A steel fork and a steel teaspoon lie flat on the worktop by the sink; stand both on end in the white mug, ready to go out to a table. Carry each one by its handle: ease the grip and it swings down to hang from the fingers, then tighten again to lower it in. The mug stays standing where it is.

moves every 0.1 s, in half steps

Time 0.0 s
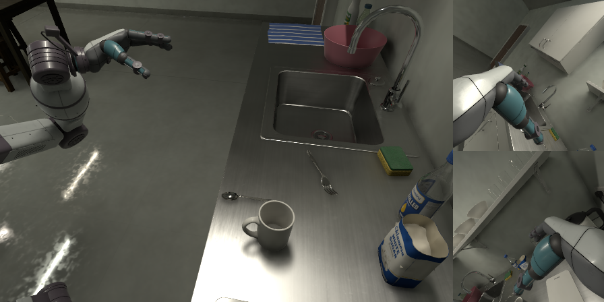C543 R499565259549524584587496450119t521486652i530630654m506630655e444659179 L452582427596521480476515404119t521513652i530370654m506370654e348670460

hold
Li499500500m500502500
Li497500500m500524498
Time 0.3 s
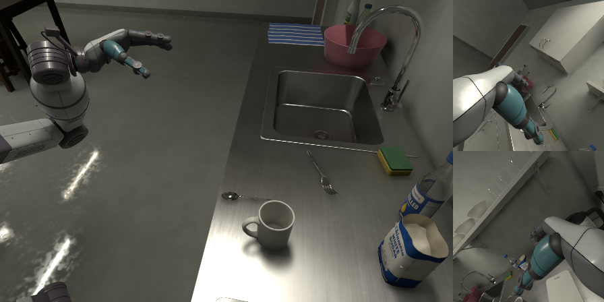C543 R499565259549524584587496450119t521486652i530630654m506630655e444659179 L452582427596521480476515404119t521514652i530370654m506370654e348670460

Li494500500m500554482
Li493500499m502567454
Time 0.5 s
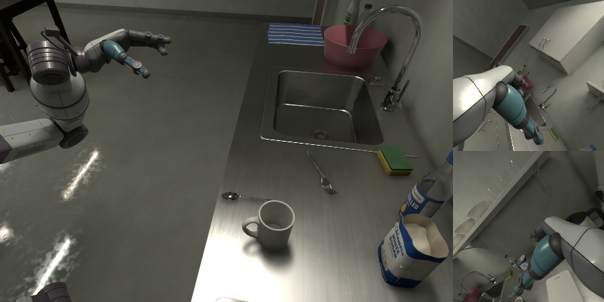C543 R499565259549524584587496450119t521486652i530630654m506630655e444659179 L452582427596521480476515404103t521514652i526371653m505410645e348670460

Lm503550448
Lm502522462
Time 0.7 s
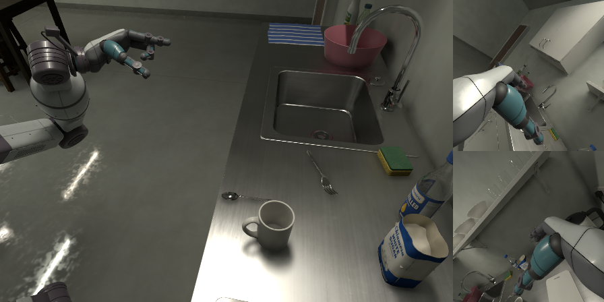C543 R499565259549523584587496450119t521486652i530630654m506630655e444659179 L452582427596521480476515404087t521514652i523374654m507440614e348670460

hold
Lm500502492
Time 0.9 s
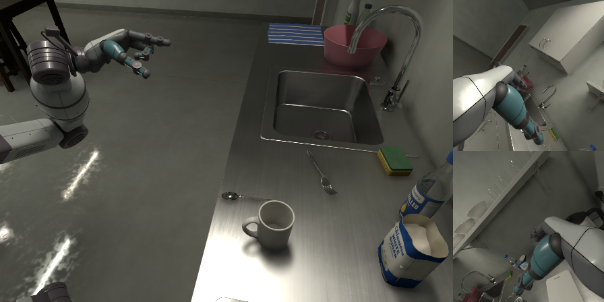C543 R499565259549523584587496450119t521486652i530630654m506630655e444659179 L452582427596521480476515404084t521514652i522375654m508445599e348670460

Li499501500m500501494
L516502498505500503500t500497501i499504500
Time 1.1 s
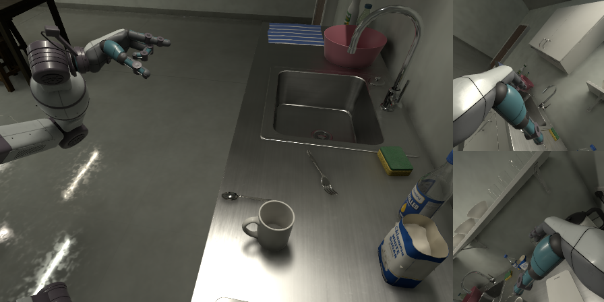C543 R499565259549523584587496450119t521486652i530630654m506630655e444659179 L452582427596521480476515404083t521514652i522375654m508446595e348670460

L542504495510502508500t500493501i500507500
L575508492516504514500t500490501i500507499
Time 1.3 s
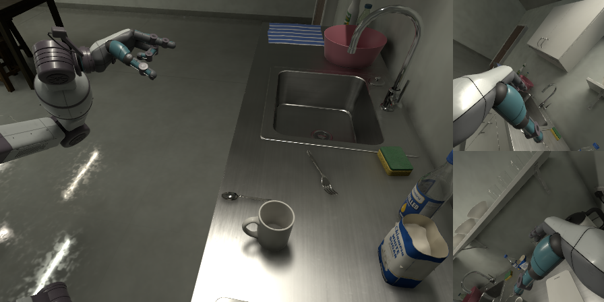C543 R498565259549523584586496450119t521486652i530630654m506630655e444659179 L457583426595526480475519405074t522509653i521383656m508446593e350669460

L597512490522506519500t500489501i500507499
L606516487526506520500t500490500i500507499e557458503
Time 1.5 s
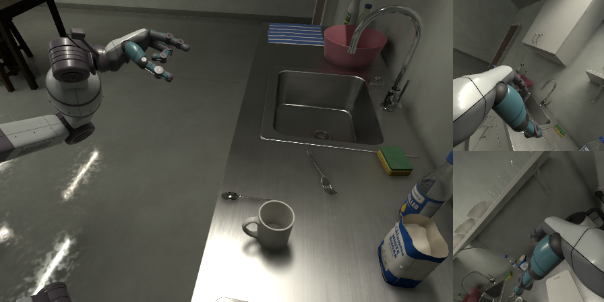C543 R499565259549524584586496450119t521486652i530630654m506630655e444659179 L468585425592534481471525407065t522502653i521387655m508446593e356665460

L610518486526508520500t500489500i500508500e556456501
L608522487526508520500t500489500i500510496
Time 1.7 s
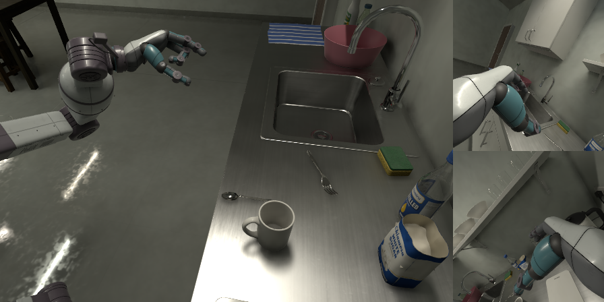C543 R498565259549524584586496450119t521486652i530630654m506630655e444659178 L479587424589542482467531411056t522495653i522392655m508446593e362661460

L609524489527510522500t500490499i501511491
L608528487525512522500t500490493i502510485
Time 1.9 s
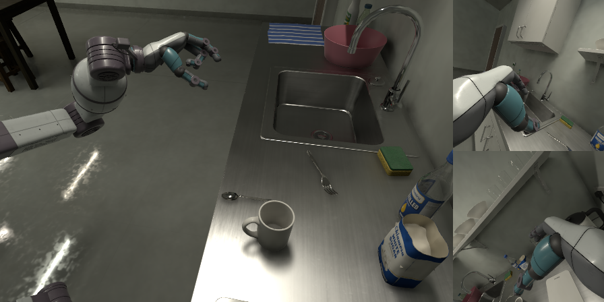C543 R498565259550524584586496450119t521486652i530630654m506630655e444659178 L490590423584551483461536415045t522489653i522401648m508446593e368657460

L609530489525512522500t502489486i503509484e555460489
L606534487524512520500t502490483i502509490e553460488
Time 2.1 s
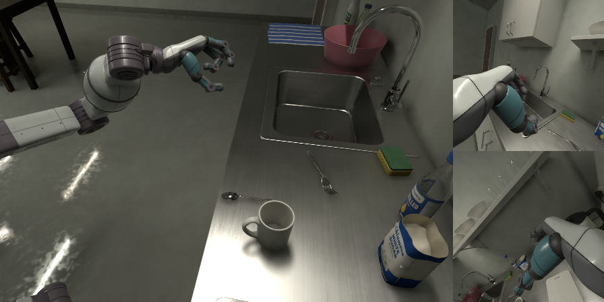C543 R499565259549524584586496450119t521486652i530630654m506630655e444659179 L501594422579559485455540420034t523481644i524407637m508446593e374653458

L606536487525514522500t502494487i502509496e554460485
L606540487523516523500t500494492i501510499e557462480
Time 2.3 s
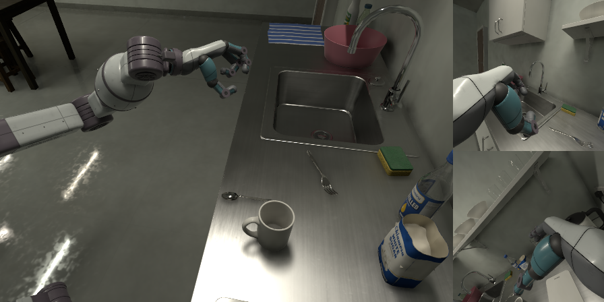C543 R498565259550524584586496450119t521486652i530630654m506630655e444659179 L511598420573567486447543427027t524477635i525413636m508446593e380648457

L605542488523516523500t500492497i501506500e558462478
L603546488523516523500t500490499i500505500e556462476
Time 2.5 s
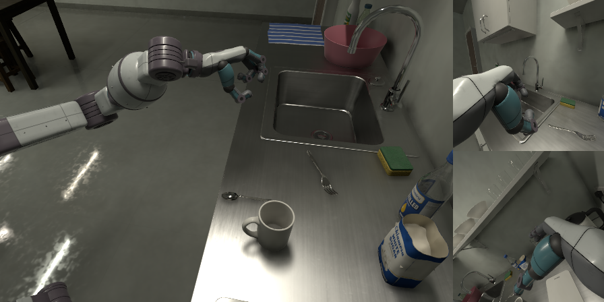C543 R499565259549524584586496450119t521486652i530630654m506630655e444659179 L519601419568572487442543431022t524474634i526417635m508446593e386644455

L601548489523518525500t500492500i500502500
L598550488521520525500t500497500
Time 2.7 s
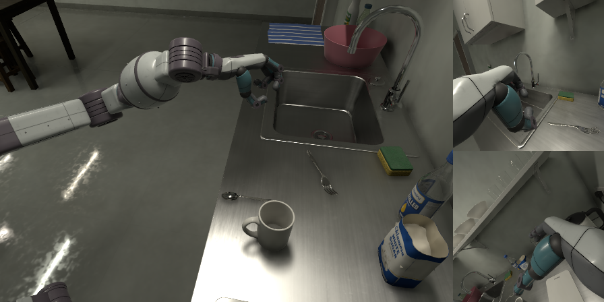C543 R498565259550524584586496450119t521486652i530630654m506630655e444659178 L532608418559580490431543441014t524467634i526418636m508446593e392640452

L594554489521520525500t500499500
L590556490519520524500t500499500
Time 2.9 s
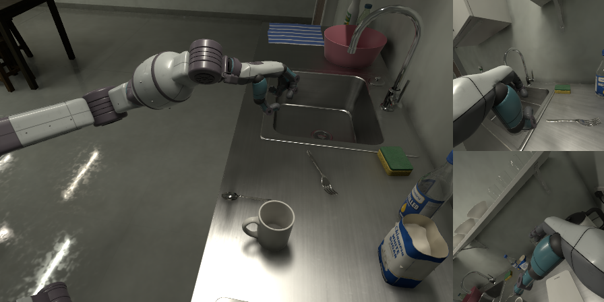C543 R498565259550524584586496450119t521486652i530630654m506630655e444659178 L541614417550586492424540449014t524467634i526418636m508446593e398636448

L586556489519522524500t500500499i500502499
L578558489518522526500t501496498i501506498m500500497e556456456
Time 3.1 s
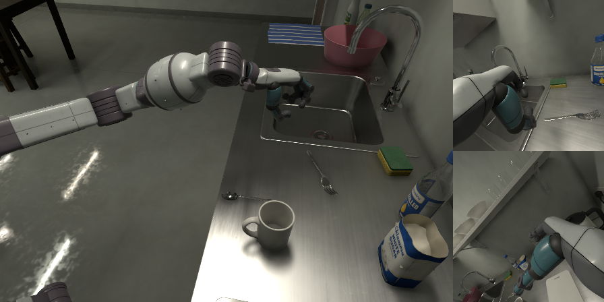C543 R499565259550524584586496450119t521486652i530630654m506630655e444659178 L549620416542591494417536458013t524466633i526419635m508446593e404632443

L574558490518522526500t500500499i500501500m500499500
L566558492515522525500t500496499i500502499m500500499
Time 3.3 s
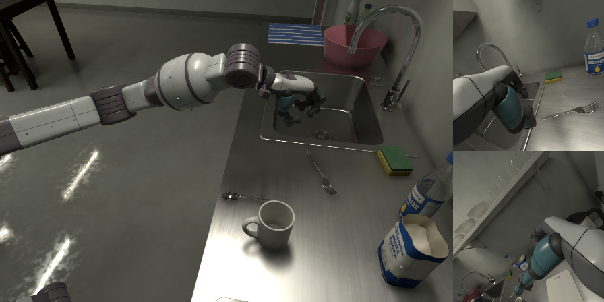C543 R498565259550524584586496450119t521486652i530630654m506630655e444659178 L556626415532595497411529467011t524465632i526421635m508446592e410627438

L562564491513524525500t500500501i500497501m500500502
L552560494511522526500
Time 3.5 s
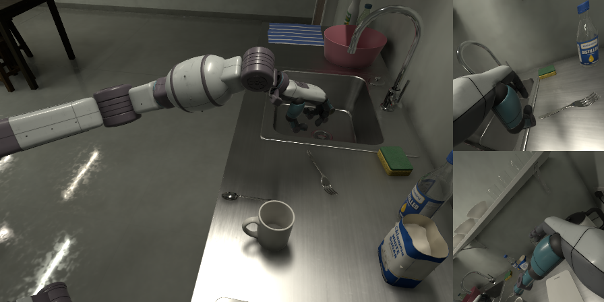C543 R498565259550524584586496450119t521486652i530630654m506630655e444659178 L562632415523597499406522475010t524464633i526420635m508446592e416624432

L542552495510518522500
L530542496506514515500
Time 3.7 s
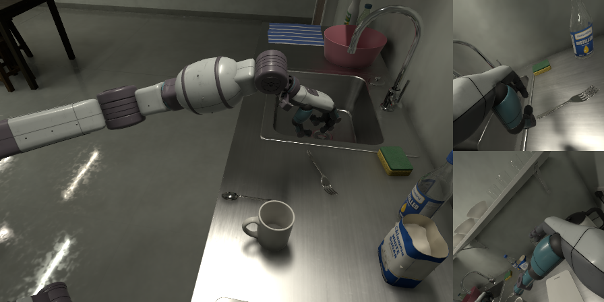C543 R499565259549524584586497450119t521486652i530630654m506630655e444659179 L565637414515599501403515482011t524464633i526419635m508446593e421621425

L522536496504508507500
L512524499503504503500
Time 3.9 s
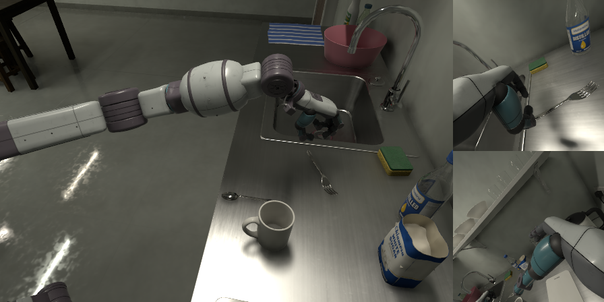C543 R499565259549524584586496450119t521486652i530630654m506630655e444659179 L567641414513599502402513484011t524464633i526419635m508446593e424620421

hold
L500502500
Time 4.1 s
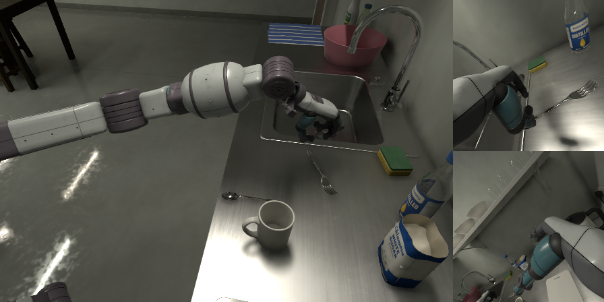C543 R499565259549524584586496450119t521486652i530630654m506630655e444659179 L567642414513599502402513485011t524464633i526419635m508446593e425621420

L500500500
hold
L499508488
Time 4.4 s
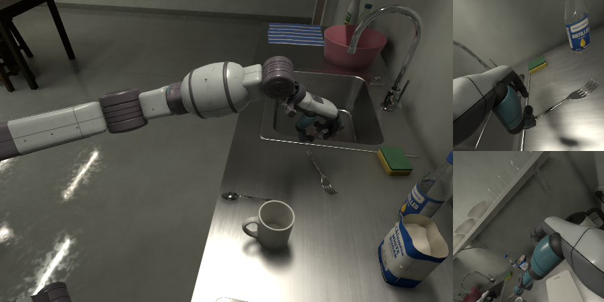C543 R498565259549523584586496450119t521486652i530630654m506630655e444659179 L567642414513599502402513485011t524464633i526419635m508446593e425621420

L498522471
L497538457500502500500
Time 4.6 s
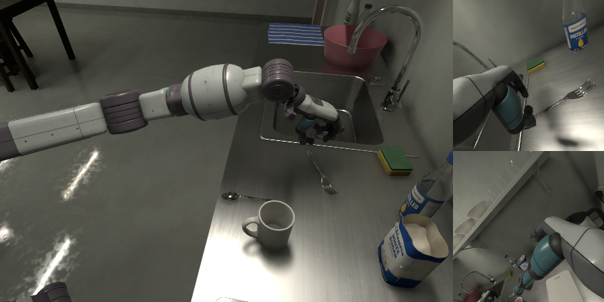C543 R498565259549523584586496450119t521486652i530630654m506630655e444659178 L567643411513599502402513485011t524464633i526419635m508446593e424622420

L496550455500504500500e494532502
L497548466e495526504
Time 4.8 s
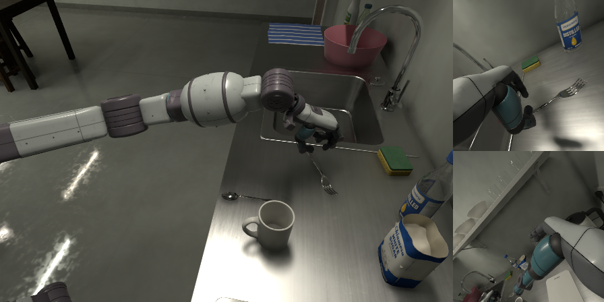C543 R499565259549523584587497450119t521486652i530630654m506630655e444659179 L567648407513599502402513486011t524464633i526419635m508446593e424626420

L498538484
L498522494
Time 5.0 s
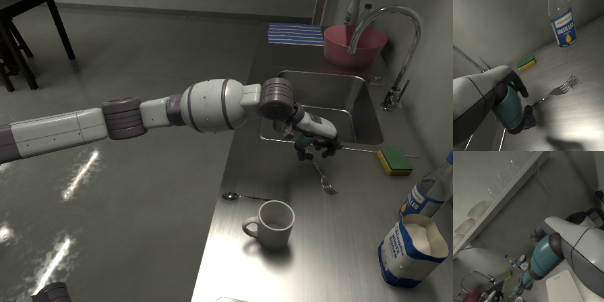C543 R499565259549524584587497450119t521486652i530630654m506630655e444659179 L567652405513599502402513487011t524464633i526419635m508446593e424628421

L498510501
hold
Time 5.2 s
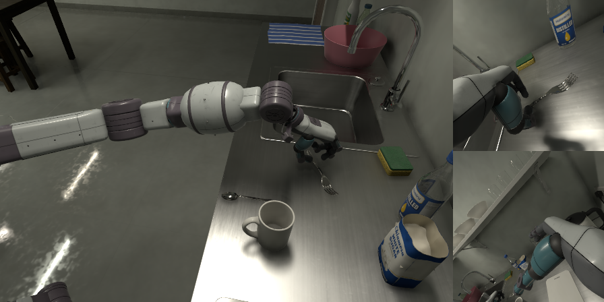C543 R499565259549523584586496450119t521486652i530630654m506630655e444659179 L566654404513599502402513487011t524464633i526419635m508446593e423629421

L500500500
hold
hold
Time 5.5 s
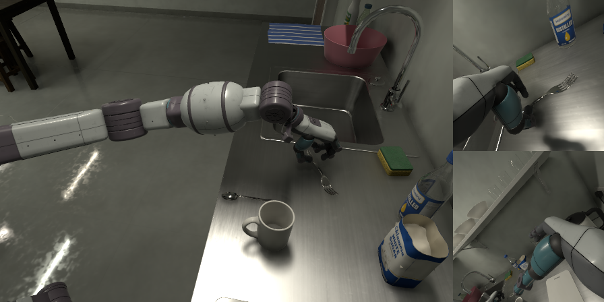C543 R499565259549523584586496450119t521486652i530630654m506630655e444659179 L566654404513599502402513487011t524464633i526419635m508446593e423629421

hold
L500504500
L500508500
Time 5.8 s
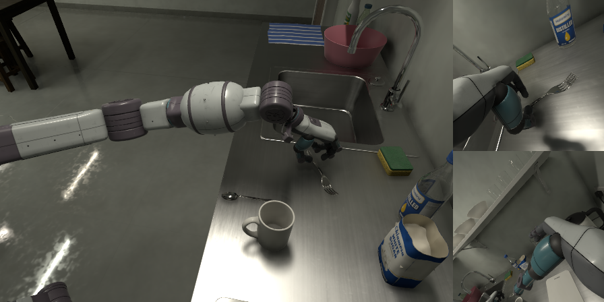C543 R498565259549523584586496450119t521486652i530630654m506630655e444659179 L566654404513599502402513487011t524464633i526419635m508446593e423629421

L502512499
L502512499
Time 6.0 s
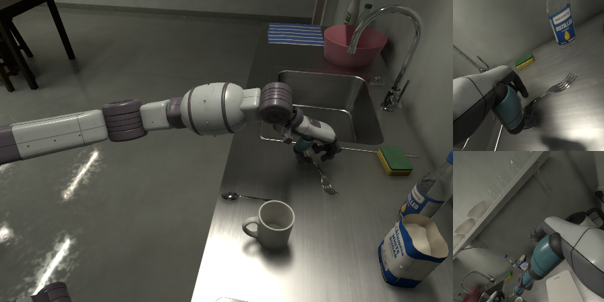C543 R498565259549523584586496450119t521486652i530630654m506630655e444659179 L567655404513599502402513487011t524464633i526419635m508446593e423629420

L500512500
L500512500
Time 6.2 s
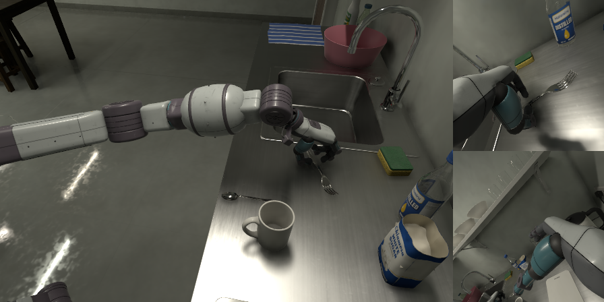C543 R499565259549523584586497450119t521486652i530630654m506630655e444659179 L567656404513599502402513487011t524464633i526419635m508446593e423630420

L500512500
L500512500
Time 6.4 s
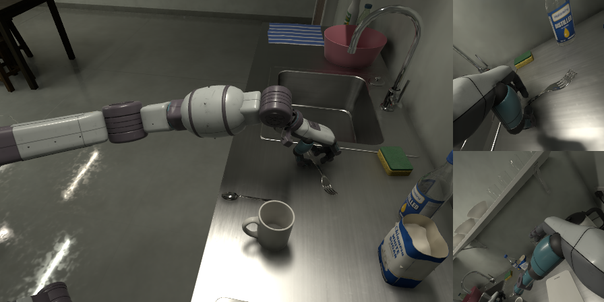C543 R498565259549523584586496450119t521486652i530630654m506630655e444659179 L567657404513599502402513487011t524464633i526419635m508446593e423631420

L500500500
hold
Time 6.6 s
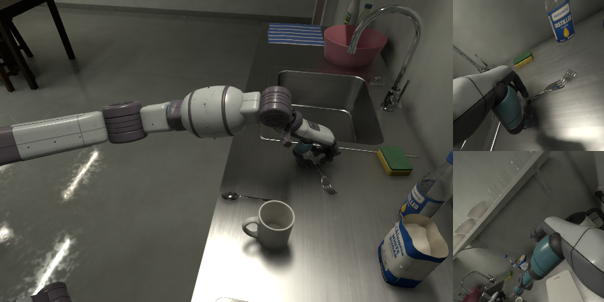C543 R498565259549523584586496450119t521486652i530630654m506630655e444659178 L566657404513599502402513487011t524464633i526419635m508446593e423631420

hold
hold
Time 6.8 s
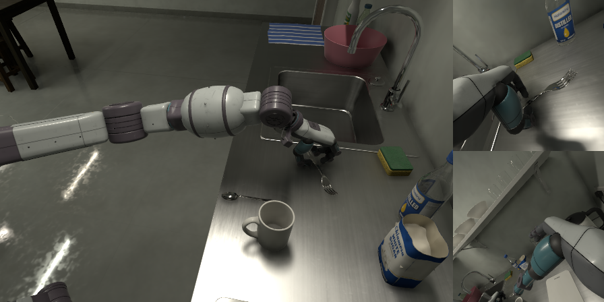C543 R498565259549523584586496450119t521486652i530630654m506630655e444659179 L567657404513599502402513487011t524464633i526419635m508446593e423631420

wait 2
Lt500499500i500501500
Lt500496500i500504500
Lt500495500i500505500
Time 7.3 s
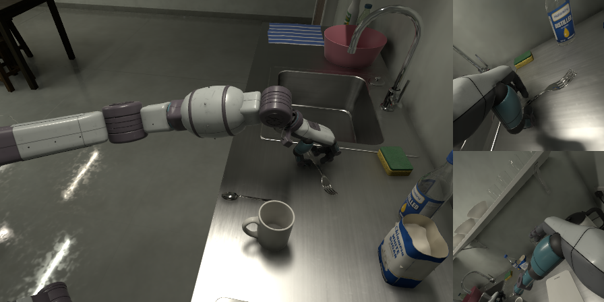C543 R498565259549523584586496450119t521486652i530630654m506630655e444659179 L567657404513599502402513487010t524463633i526420635m508446593e423631420

Li500505500
Li501505500
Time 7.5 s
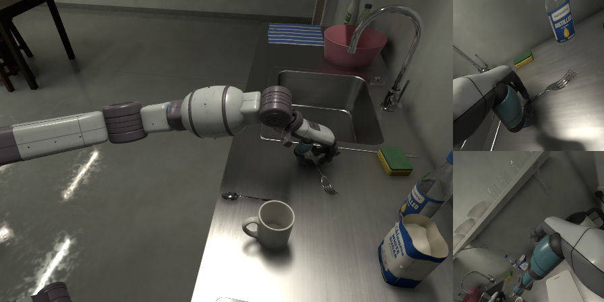C543 R499565259549523584586496450119t521486652i530630654m506630655e444659179 L567657404513599502402513487005t524460633i526424635m508446593e423631420

Lt500498500i501505500
Lt500498500i501505500
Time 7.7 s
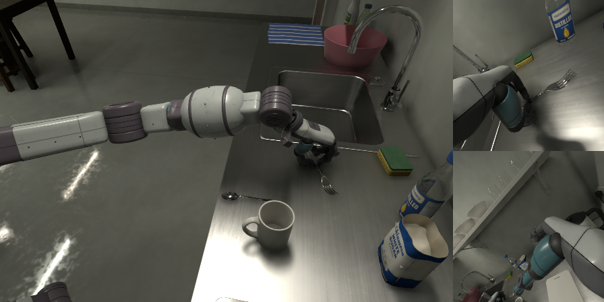C543 R498565259549523584586496450119t521486652i530630654m506630655e444659179 L567657404513599502402513487002t524459633i527427635m508446593e423631420

Lt500497500i500505500
Lt500496500i500505500
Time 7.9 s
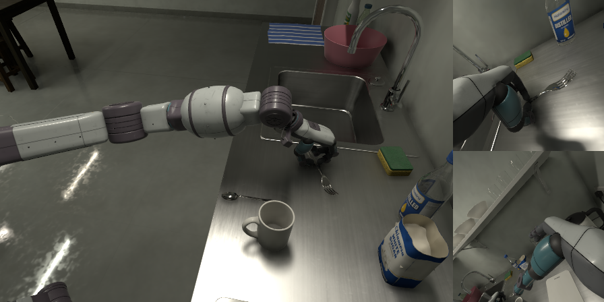C543 R498565259549523584586496450119t521486652i530630654m506630655e444659179 L567657404513599502402513487000t524458633i527429636m508446593e423631420

Lt500496500i500505500
Lt500499500i500501500
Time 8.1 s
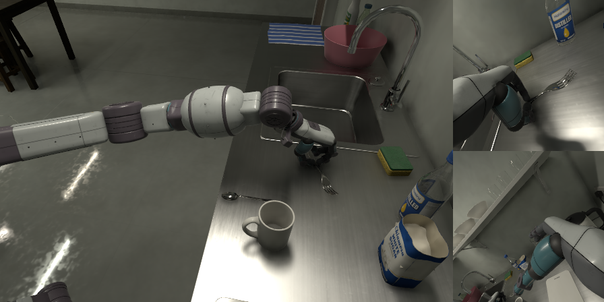C543 R498565259549523584586496450119t521486652i530630654m506630655e444659179 L567657404513599502402513487000t524456634i527432636m508446593e423631420

L500502500t500499499i500502499m500500499
Li500502498m500500496
Lt500497498i500504498
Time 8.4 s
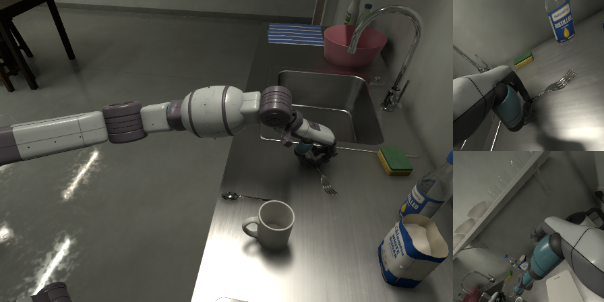C543 R498565259549523584586496450119t521486652i530630654m506630655e444659179 L567657404513599502402513486000t524456633i527432636m508446592e423631420

Lt500497499m500500496
L500504500m500500496
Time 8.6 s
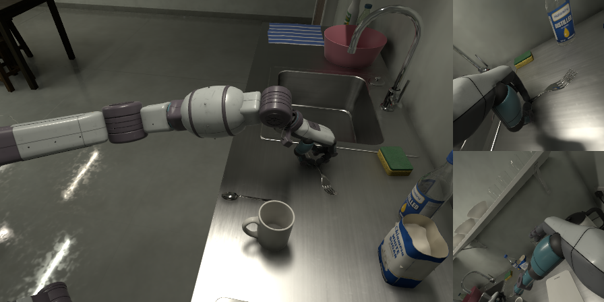C543 R498565259549523584586496450119t521486652i530630654m506630655e444659179 L567657404513599502402513486000t524456633i527432635m508446589e423631420

L500504500
Lm500500497
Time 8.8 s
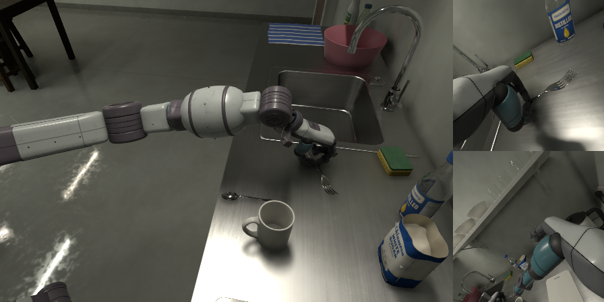C543 R498565259549523584586496450119t521486652i530630654m506630655e444659179 L567657404513599502402513486000t524455633i527432635m508446587e423631420

hold
hold
L500496500500498500500
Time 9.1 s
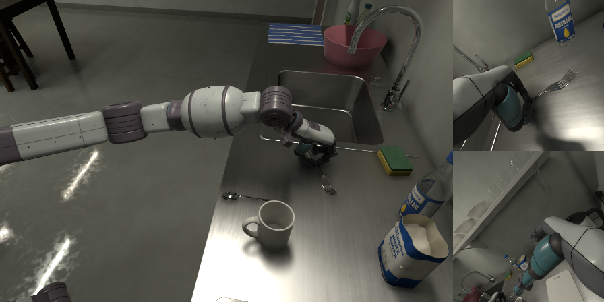C543 R498565259549523584586496450119t521486652i530630654m506630655e444659179 L567657404513599502402513486000t524455633i527432636m508446585e423631420

L500488500t500499500i500502499
L499476498500498500500
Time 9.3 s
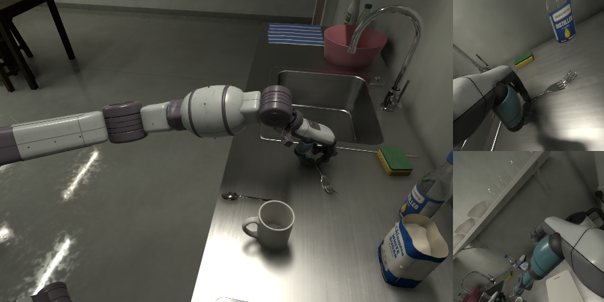C543 R499565259549524584586497450119t521486652i530630654m506630655e444659179 L567656404513599502402513486000t524455633i527432636m508446585e423630420

L501462496m500500501
L502444491
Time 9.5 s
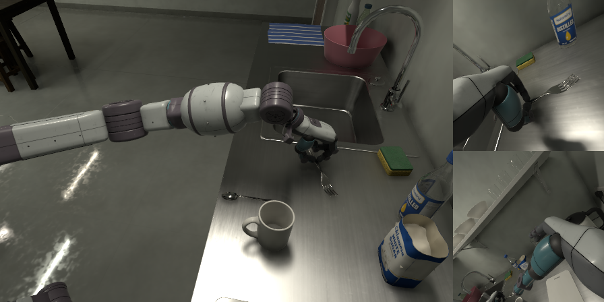C543 R499565259549524584586497450119t521486652i530630654m506630655e444659178 L567654404513599502402513485000t524456633i527433636m508446585e424629420

L502428485m500500502
L504414476
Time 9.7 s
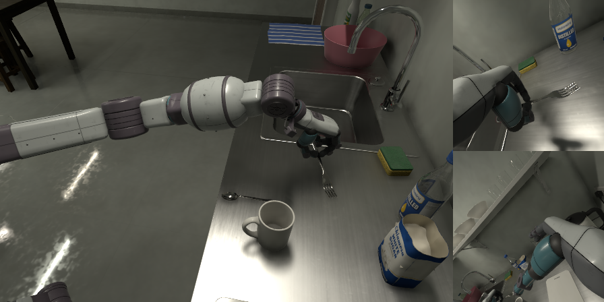C543 R499565259549523584586496450119t521486652i530630654m506630655e444659179 L567646403513599502402513485000t524456633i527433635m508446586e425625419

L505410465e516430483
L507406457m500500501e511404487
